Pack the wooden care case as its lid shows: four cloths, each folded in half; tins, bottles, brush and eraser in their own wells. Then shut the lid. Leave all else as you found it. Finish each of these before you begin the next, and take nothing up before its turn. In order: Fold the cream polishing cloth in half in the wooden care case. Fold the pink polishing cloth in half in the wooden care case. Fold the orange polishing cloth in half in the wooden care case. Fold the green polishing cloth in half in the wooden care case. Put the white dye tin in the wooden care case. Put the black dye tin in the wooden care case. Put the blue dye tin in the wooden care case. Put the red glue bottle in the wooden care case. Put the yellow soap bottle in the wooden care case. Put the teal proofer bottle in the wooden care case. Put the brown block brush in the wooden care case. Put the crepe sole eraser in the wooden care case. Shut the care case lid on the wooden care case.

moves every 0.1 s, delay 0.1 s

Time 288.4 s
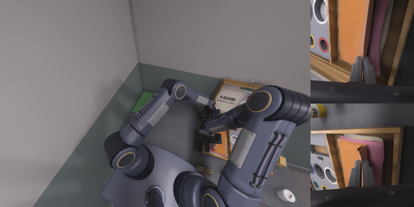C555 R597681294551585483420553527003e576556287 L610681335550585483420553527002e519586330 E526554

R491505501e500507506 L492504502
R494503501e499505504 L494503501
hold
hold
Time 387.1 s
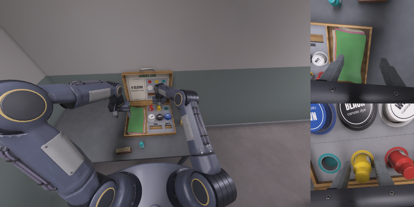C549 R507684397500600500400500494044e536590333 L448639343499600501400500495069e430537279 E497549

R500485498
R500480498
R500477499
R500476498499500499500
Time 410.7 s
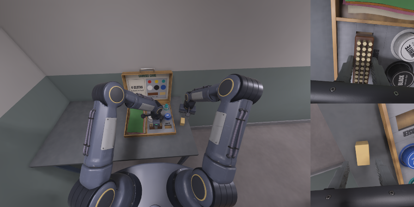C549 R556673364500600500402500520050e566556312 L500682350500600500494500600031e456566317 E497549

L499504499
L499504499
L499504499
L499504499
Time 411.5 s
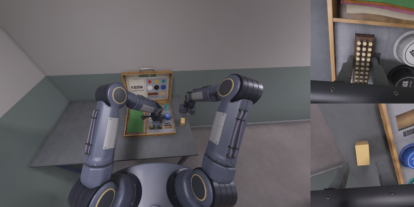C549 R556673364500600500402500520050e566556312 L500686350500600500494500600031e458569319 E497549

L499504499
hold
hold
hold
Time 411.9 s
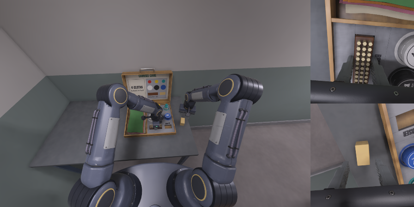C549 R556673364500600500402500520050e566556312 L500688350500600500494500600031e458570319 E497549

L500499499500500500512
hold
hold
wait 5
L499497499500500500494
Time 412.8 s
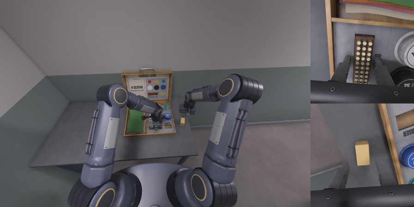C549 R556673364500600500402500520050e566556312 L500688350500600500494500600043e458570319 E497549

L499493499
L499487499
L499482499501500499510
L499476499
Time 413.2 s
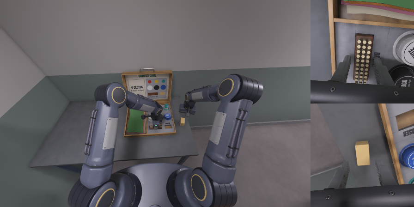C549 R556673364500600500402500520050e566556312 L500684350500600500494500600043e457568318 E497549

L499472499
L498467501502499501500
L496461503505500501506
L493455506509500501494
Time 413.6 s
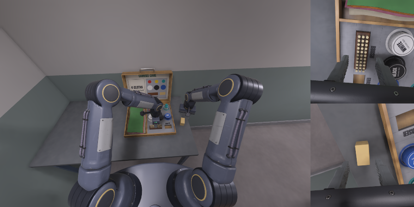C549 R556673364500600500402500520050e566556312 L499672350500600503493497600053e454562314 E497549

L490452508513500501494
L488450510516501501500
L488452511517501501496
L489456513516500501500
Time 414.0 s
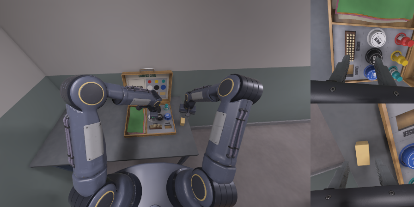C549 R556673364500600500402500520050e566556312 L495652354499598522494478597047e450549301 E497549

L490458514515500501494
L492461516515500501500
L492461519517500501500
L493463521517500501500
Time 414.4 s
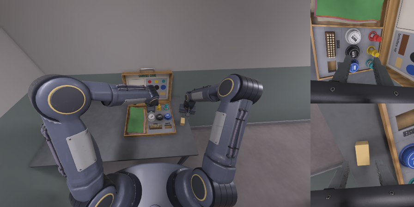C549 R556673364500600500402500520050e566556312 L491635361498590543495456590041e446541290 E497549

L493464523517500501500
R499501499 L494464526517500501500
R499504499 L494466527517500501500
R500507499 L495469528517500501500
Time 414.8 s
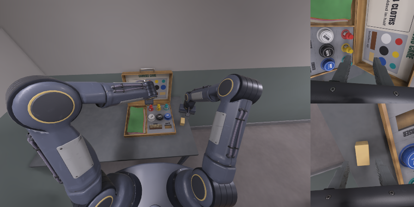C549 R556674364500600500402500520050e566556312 L489620372497577564496436577041e446537283 E497549

R500510499 L494470529516500501500
R499512499 L495474528515500501500
R499513499500500499497 L494477528515500501500
R500512499 L495481529514500501500
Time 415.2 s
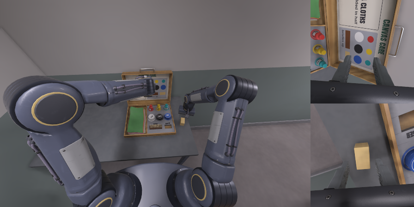C549 R556678364500600500402500520050e566559315 L487609384495561579497421561041e448536281 E497549

R499513499 L495482530513500500500e508505511
R499513499 L496484531512500500500
R499513499 L496485532511500501500
R500512499 L496488531510500501500
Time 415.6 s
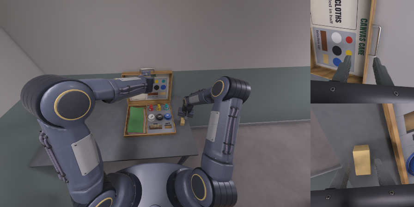C549 R556684364500600500402501520047e565562318 L485602397495546589497411546041e451538284 E497549

R500510499 L497490528509500500500
R499508498 L498493522507500500500
R499505499 L498495516505500500500
R500502499 L498497507503500500500
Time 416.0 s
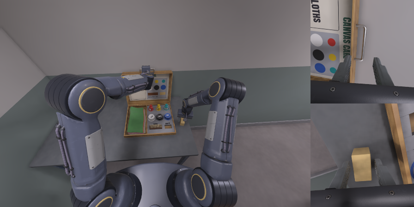C549 R556688364500600500402500520047e564565320 L484599408495536593498407536041e455542290 E497549

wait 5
R499499499
hold
hold
R499499499
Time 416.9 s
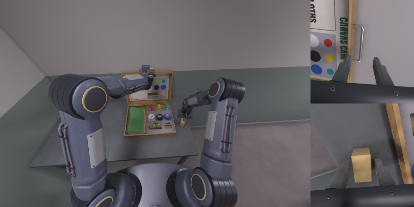C549 R556689364500600500402500520047e564565320 L484598410495534594498406534041e456542292 E497549

hold
hold
R499500499500500500496
hold
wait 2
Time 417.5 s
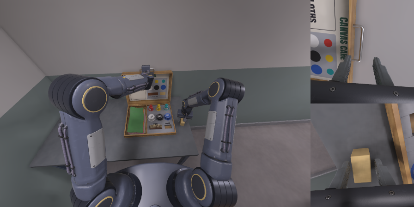C549 R555689364500600500402500520047e564565320 L484598410495534594498406534041e456542292 E497549

R500499499500499500496
R500499499500499500496
R500499499500500500496
R500499500500501500496
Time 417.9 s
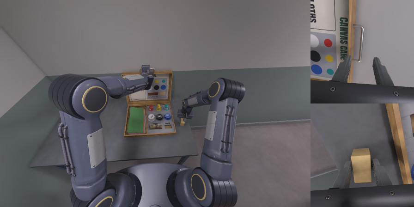C549 R556689364500600500402500519036e564565320 L484598410495534594498406534041e456542292 E497549

R500499500500500500496
R499499499500500500496
R499499499501500500496
hold
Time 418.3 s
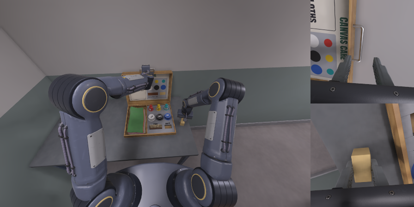C549 R556689364500600499402500520031e564566320 L484598410495534594498406534041e456542292 E497549

R499499499500500500496
hold
R500499499
R500499499500500500506
hold
R499496499
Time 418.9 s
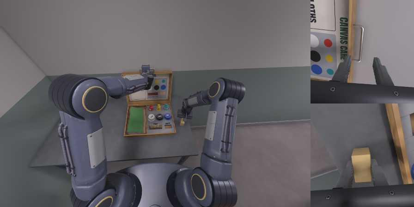C549 R556689364500600499402500520031e564565320 L484598410495534594498406534041e456542292 E497549

R499492499501502500500
R499486499501504500500
R499481499500506500500
R499478498500508500500
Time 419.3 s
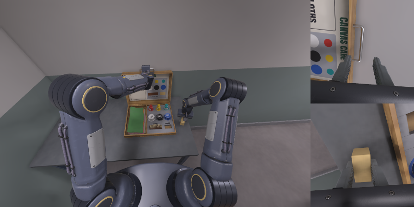C549 R555686364500600500403500522031e564563319 L484598410495534594498406534041e456542292 E497549

R498480498500509500500
R497483497500510500500
R495488497500512500500
R493492496500513500500
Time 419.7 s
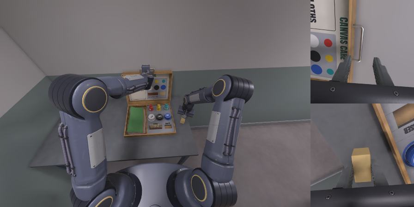C549 R555678363500600500406500534031e563558315 L484598410495534594498406534041e456542292 E497549

R491494495500514499500
R488494494500515500500
R486494494500516500500
R485495493500516500500
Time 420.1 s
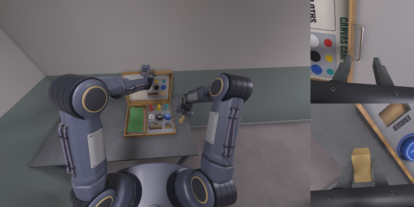C549 R551676362500600500415500553031e559556313 L484598410495534594498406534041e456542292 E497549

R484496492500516500500
R483497492501517500500
R483497492500517500500
R483498492500517500500
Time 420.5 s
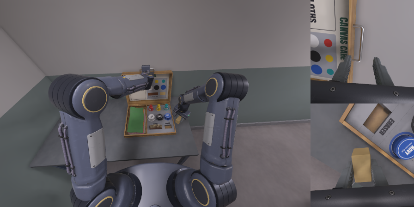C549 R545674359500600500430500572031e553553311 L484598410495534594498406534041e456542292 E497549

R484499493500516500500
R484499493500516500500
R484500493500517500500
R484500493500518500500e486499498
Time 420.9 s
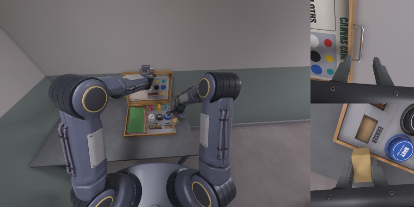C549 R538674356500600500449500586031e546552310 L484598410495534594498406534041e456542292 E497549

R483501492500518500500e486500498
R483501492500518500500
R484502493501516500500 L500499499
R487503495501513500500
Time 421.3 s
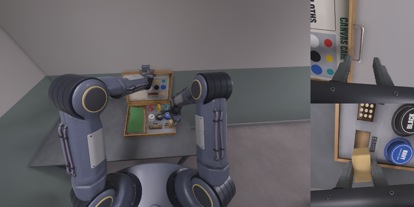C549 R531675353500600500474500597031e540551309 L484598410495534594498406534041e456542292 E497549

R489504496500510500500
R492506497500508500500
R494509497500505500500
R496510498500503500500
